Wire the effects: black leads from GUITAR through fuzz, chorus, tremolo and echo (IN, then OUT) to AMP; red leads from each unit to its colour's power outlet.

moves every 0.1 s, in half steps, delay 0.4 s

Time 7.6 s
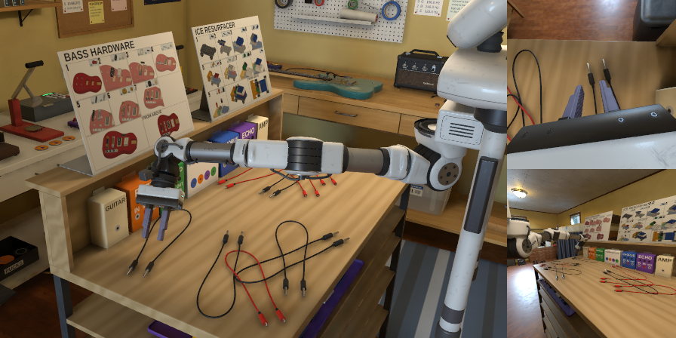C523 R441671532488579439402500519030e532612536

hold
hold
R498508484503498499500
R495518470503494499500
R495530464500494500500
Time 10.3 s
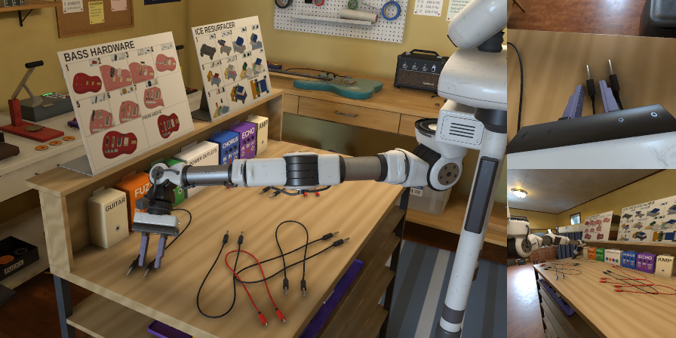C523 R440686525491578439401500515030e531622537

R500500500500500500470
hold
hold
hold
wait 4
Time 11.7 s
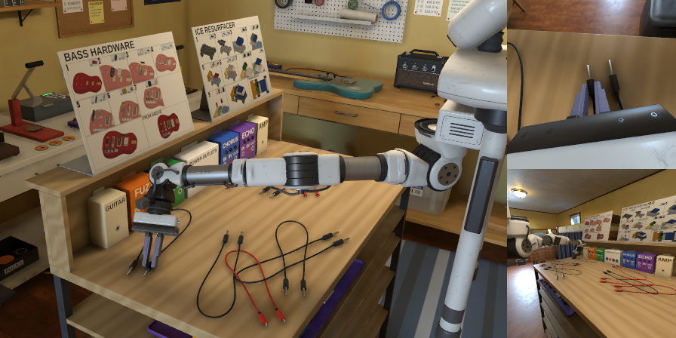C523 R440685525491578439401500515012e531621537

R491488518500566500500
R490496520500568500500
R490496520502568501500
R492496520502568501500
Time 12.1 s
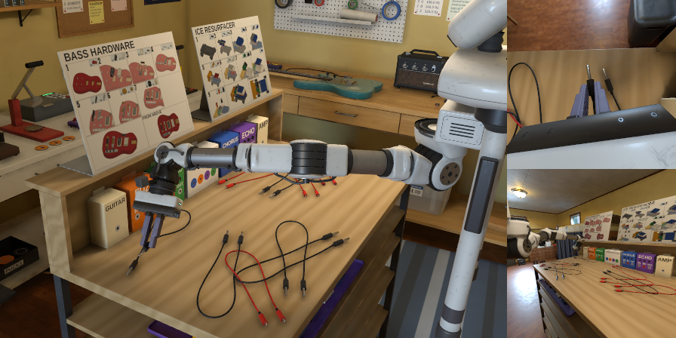C523 R439670526480579441405500532012e535610528

R494498521500568500500
R495498522500568500500
R495496524500566500500
R497498523500566500500
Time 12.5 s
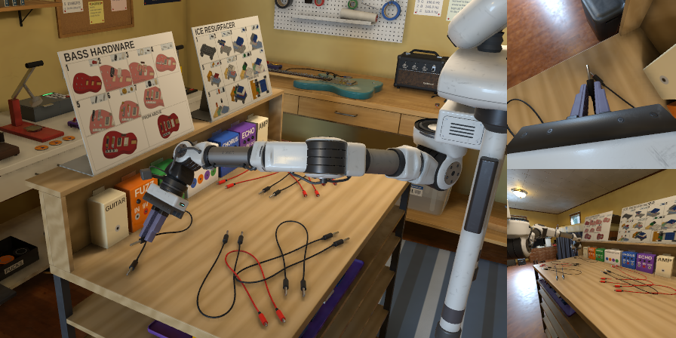C523 R437668530455579458432500573012e542604514

R499498523502568501500
R499498523502568501500
R500498522500568500500
R497502523500566500500
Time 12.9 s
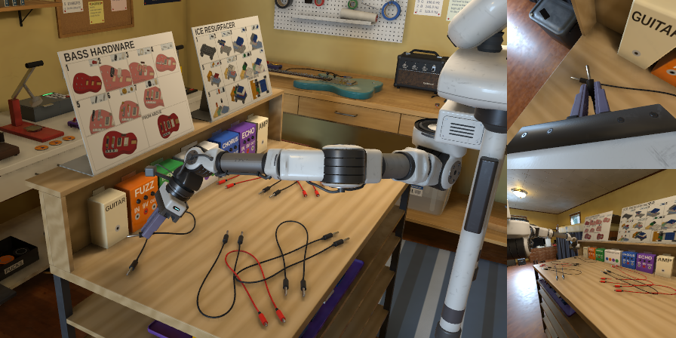C523 R436668534440579485476500597012e550604503

R481528527499550502500
R463554533499530502500
R463548528498514499500
R473522519
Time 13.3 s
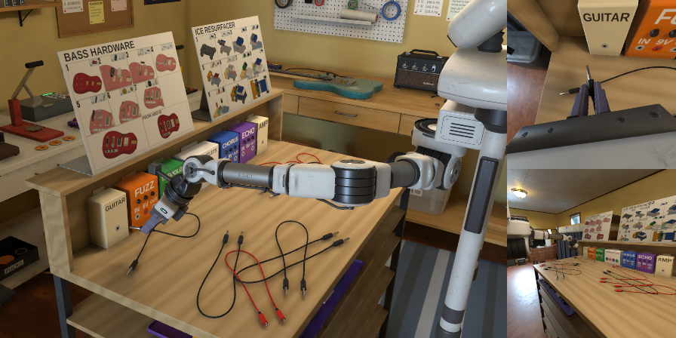C523 R436667540440579516525499597012e554611496

R484504508
R490500504
R492502503
hold
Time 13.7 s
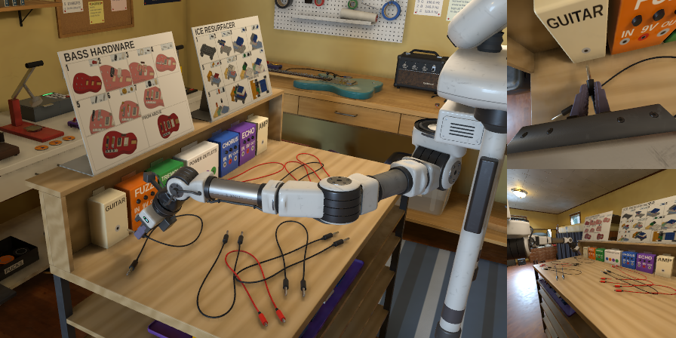C523 R430676546447579531549499587012e548623502

hold
hold
R494500504499500502500
R488500508
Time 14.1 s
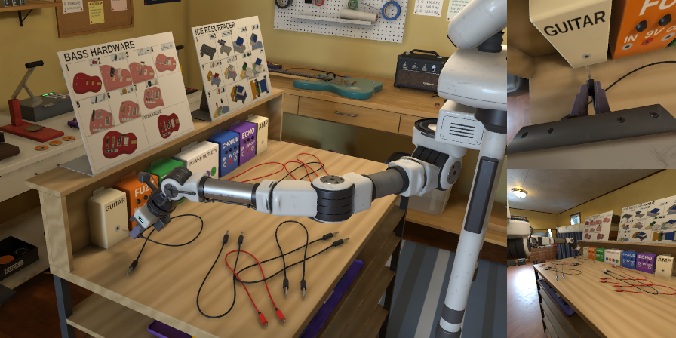C523 R427676547447579530549499587012e545624505

R487502510
R487502510
R488502508
R489500506
R489500506
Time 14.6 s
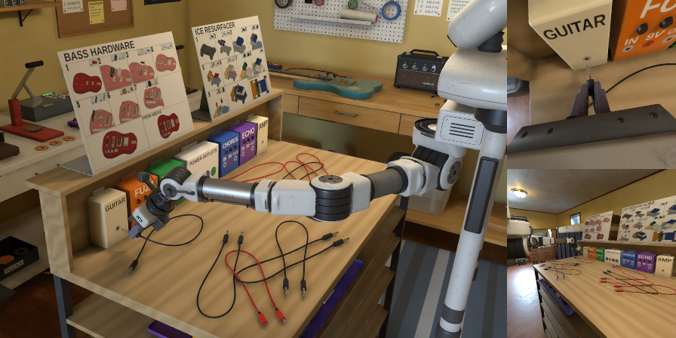C523 R426676548446579530549500587012e544624506

R491500507
R494500504
hold
hold
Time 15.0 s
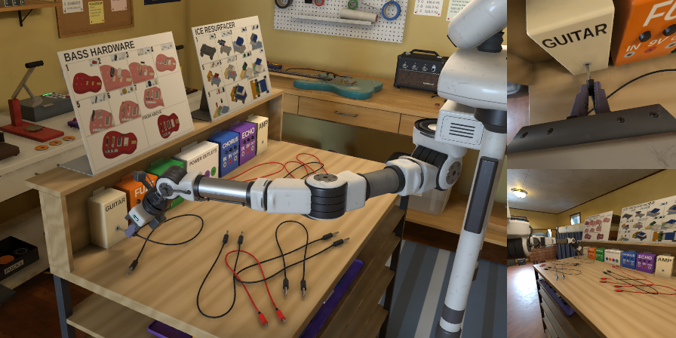C523 R423677550446579530549500587012e542625509

R491498505
R481498510
R475500514
R475500514
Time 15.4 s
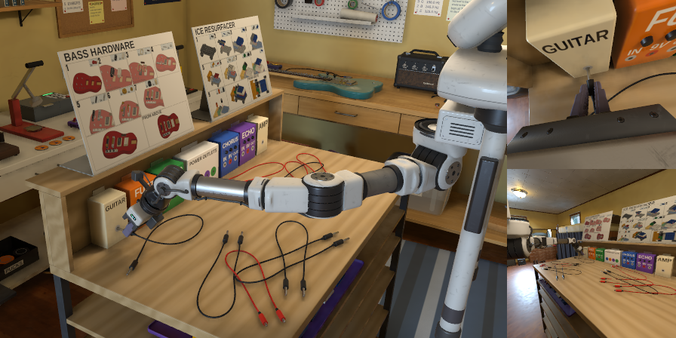C523 R422677550446579530549500587012e541625511

R475500514
R470500516501498503500
R472500517
R478500513
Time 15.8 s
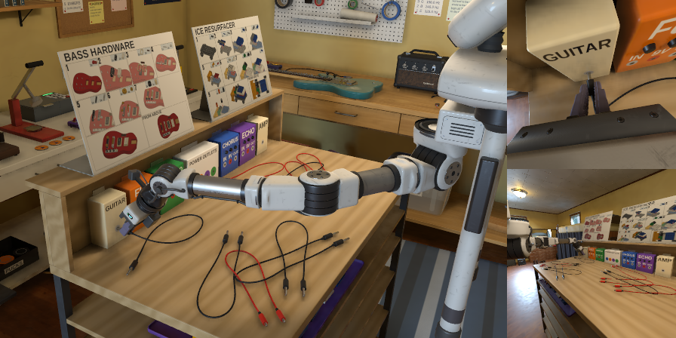C523 R419677552447579530549500587012e539625516

hold
hold
R489500506
R495500502
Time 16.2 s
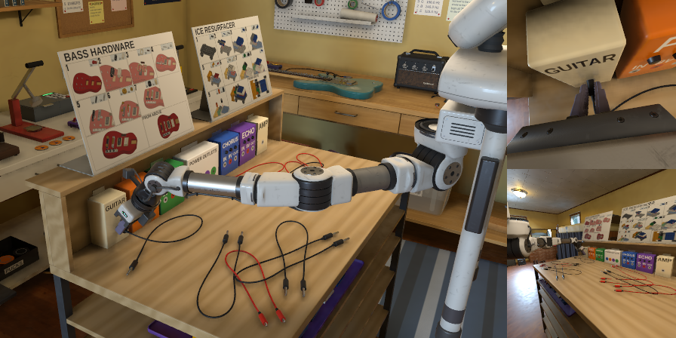C523 R417677553448580530549499587012e536626521

R499500502
R499498502
R499498502
hold
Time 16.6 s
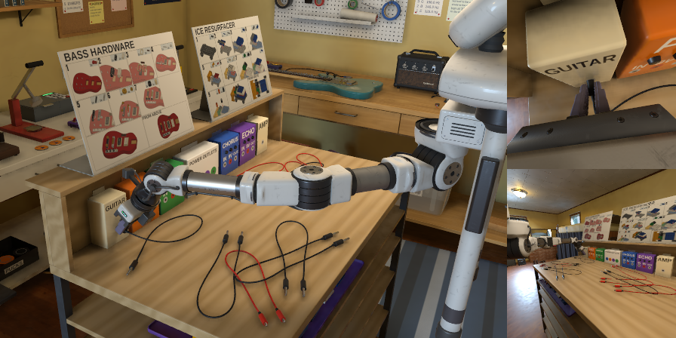C523 R417677553448580530549499587012e536626522

hold
R500498500501500503510
hold
hold
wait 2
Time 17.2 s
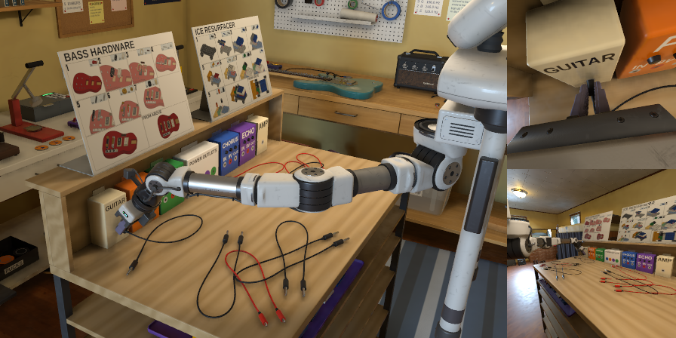C523 R417677553447579529548500588012e537626520

hold
R505494498
R513482494
R525460482500494500500
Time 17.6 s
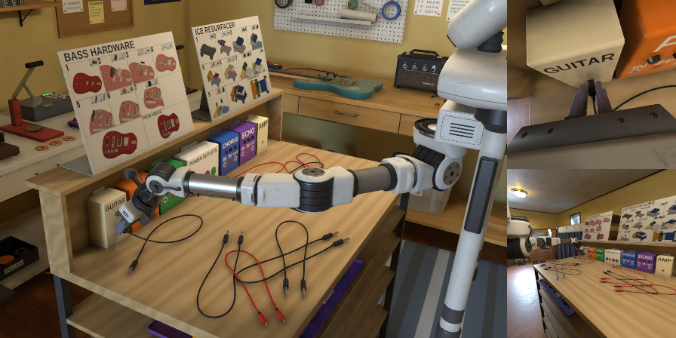C523 R417676554446579530548500588022e537626519

R541438469501482498500
R542440465501464498515
R531468467500444500500
R518494473500434500500
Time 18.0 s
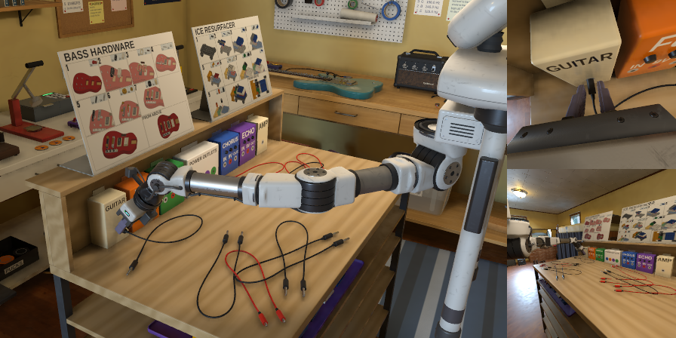C523 R418675553446578530548500588022e538625517

R513504473503430499500
R515502474503428499500
R518500473503428499500
R518500473500428500500
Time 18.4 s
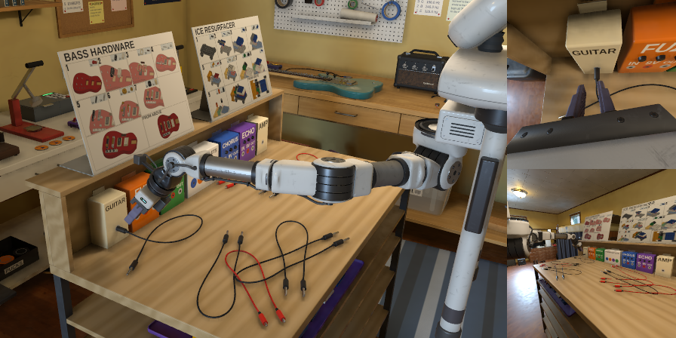C523 R426664546440578515525500597026e545612507

R518502471500428500500
R519504475501432498500
R520508478501436498500
R516516483500450500500
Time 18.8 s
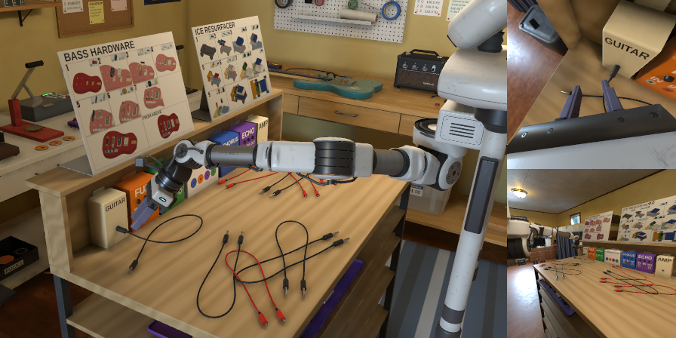C523 R429664540440579484474499596037e544602512

R508526490500474500500
R503526497500490500500
R502518501
R500508500
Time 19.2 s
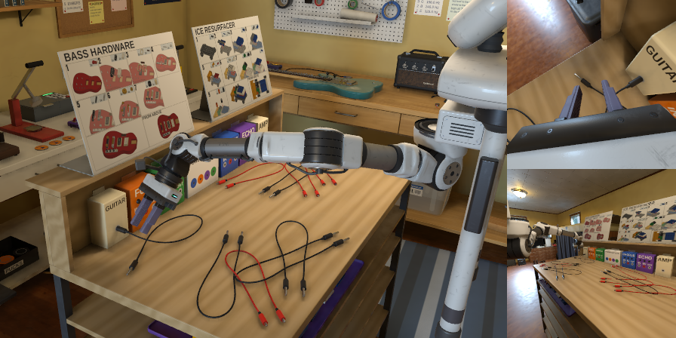C523 R433665535455579458431499572037e539601522

R500502500500500500500
hold
R500500500
hold
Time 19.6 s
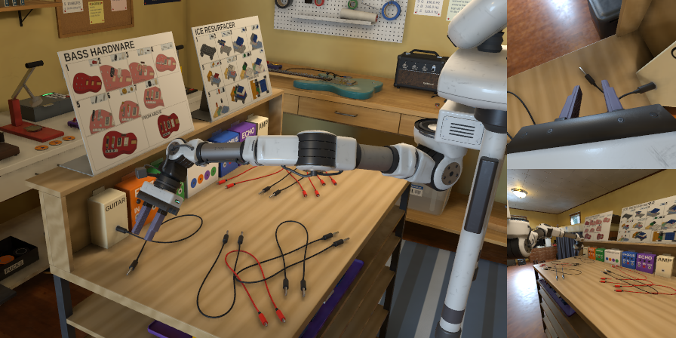C523 R434670534461579452422499562037e537604524

R496504494
R488512487
R483522478
R480532470499498497500
R481534473
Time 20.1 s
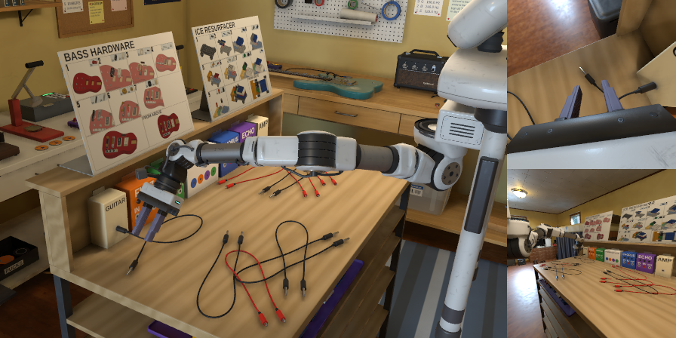C523 R434670533461579452422499562037e537604524

R487536484
R494534493
R497534497
R499530497
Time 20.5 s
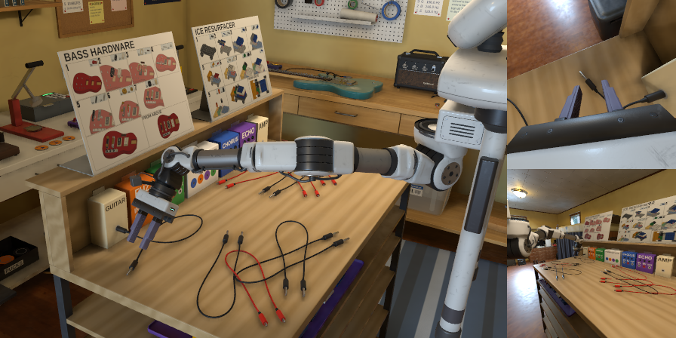C523 R431674529462579452421500562037e536609526

R498530499
R498520499
R500510500
hold
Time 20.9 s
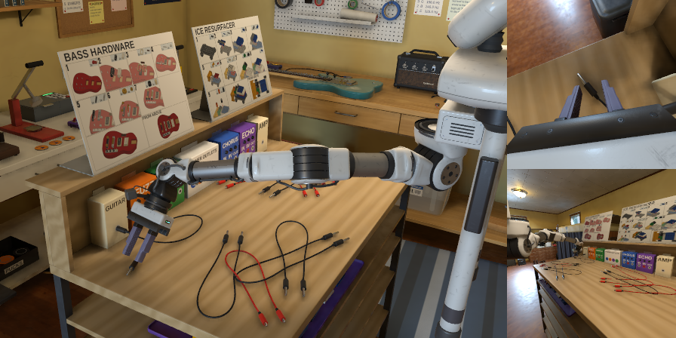C523 R429682527462579452421500562037e534614527

R500504500500500500463
hold
hold
hold
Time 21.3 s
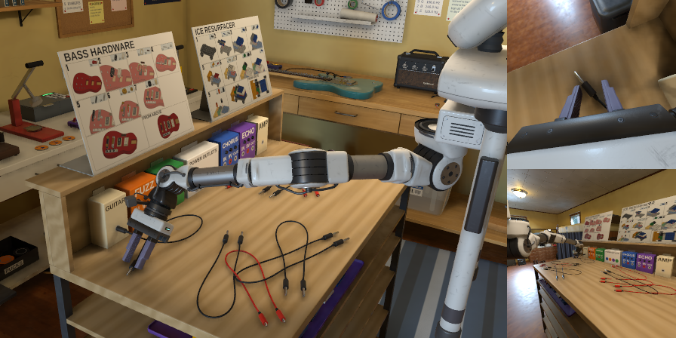C523 R429686527462579451421500562037e534616528

hold
hold
hold
hold
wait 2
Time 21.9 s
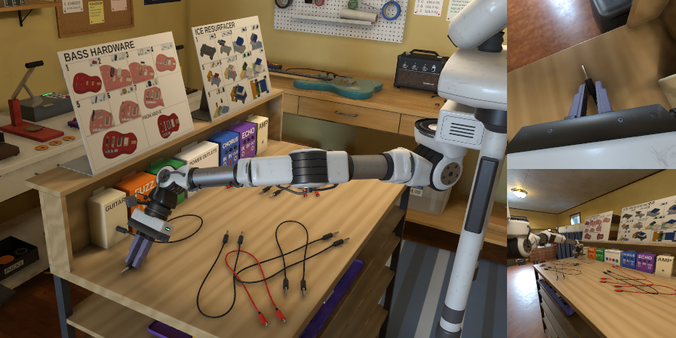C523 R429686526462579451421500562013e534616528

R500488500
R499468502
R501432507500510500500
R508414518500524500500
R515430532502542501500
R521464545500558500500
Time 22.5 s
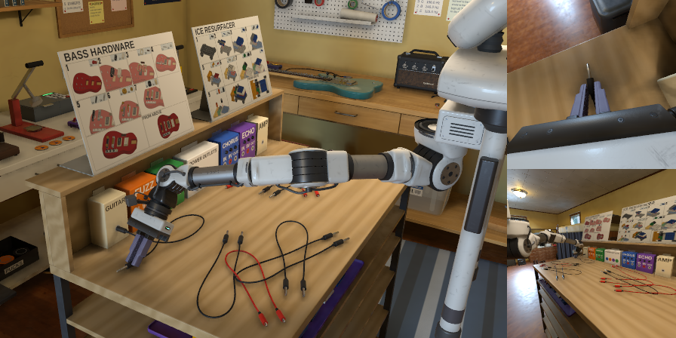C523 R429684527462579451421500562012e534616527

R522488552500566500500
R522496557502568501500
R524498557502568501500
R526496558500568500500
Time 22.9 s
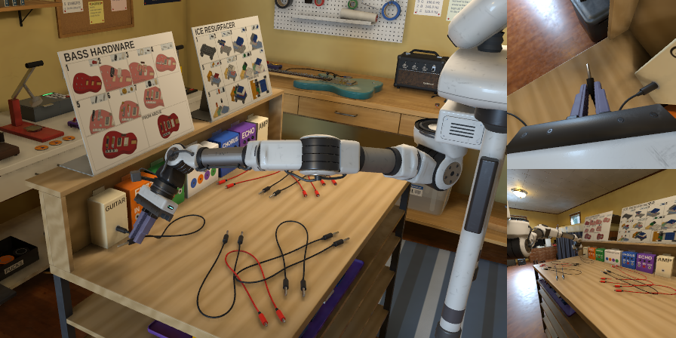C523 R431670532452579461437500578012e539605520

R529496557500568500500
R530498555500568500500
R530498555500568500500
R525504555500564500500
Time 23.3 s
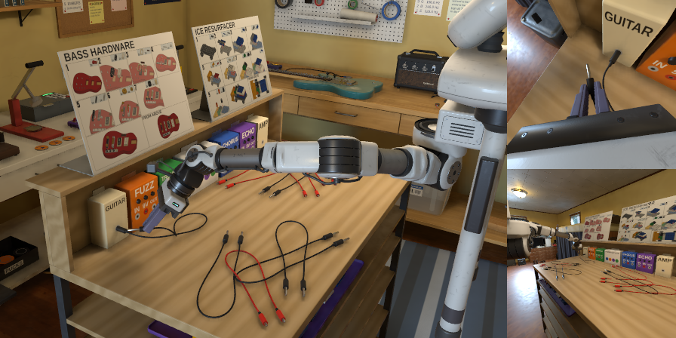C523 R436669544439579489482500598012e547601508

R501530552501548498500
R475554546501528498500
R468546532500514500500
R474522517
